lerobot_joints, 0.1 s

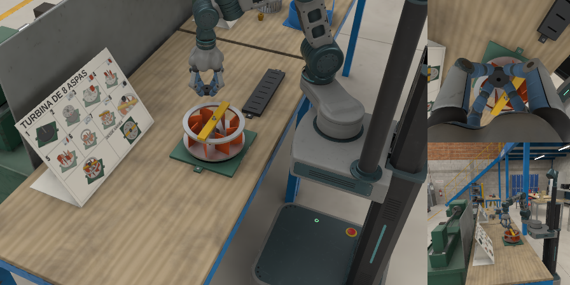R joints 48 -81 12 101 0 67 -127, 480 81 165, 0 0 -100, -94 34 0, 30, tips 0 -24 156, 24 0 156, 0 25 157, -25 0 157. Torso joints 594. Base. Camera -61 1186 1070, 31 -66 -68, -91 -42 -1
{"j1.pos": 47.7, "j2.pos": -81.3, "j3.pos": 12.3, "j4.pos": 100.6, "j5.pos": 0.1, "j6.pos": 67.1, "j7.pos": -126.8, "grip.pos": 19, "thumb_x.pos": 0.0, "thumb_y.pos": -24.5, "thumb_z.pos": 156.2, "index_x.pos": 24.4, "index_y.pos": 0.0, "index_z.pos": 156.4, "middle_x.pos": 0.0, "middle_y.pos": 24.5, "middle_z.pos": 157.2, "ring_x.pos": -24.7, "ring_y.pos": 0.0, "ring_z.pos": 157.1, "t1.pos": 593.9, "forward.pos": 0.0, "left.pos": 0.0, "turn_left.pos": 0.0}

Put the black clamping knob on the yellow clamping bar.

{"j1.pos": 46.1, "j2.pos": -84.0, "j3.pos": 11.0, "j4.pos": 102.2, "j5.pos": 0.0, "j6.pos": 66.7, "j7.pos": -146.9, "grip.pos": 10, "thumb_x.pos": 0.0, "thumb_y.pos": 2.3, "thumb_z.pos": 141.3, "index_x.pos": -14.5, "index_y.pos": 0.0, "index_z.pos": 130.4, "middle_x.pos": 0.0, "middle_y.pos": -17.3, "middle_z.pos": 128.3, "ring_x.pos": 17.1, "ring_y.pos": 0.0, "ring_z.pos": 129.2, "t1.pos": 593.9, "forward.pos": 0.1, "left.pos": 0.0, "turn_left.pos": 0.0}
